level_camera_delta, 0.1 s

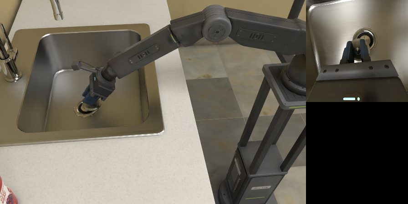R -218 757 704, -62 78 -12, -18 0 98, 19. Camera 1571, 0 74 67, 100 -1 0

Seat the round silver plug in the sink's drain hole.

R481518512500500500481
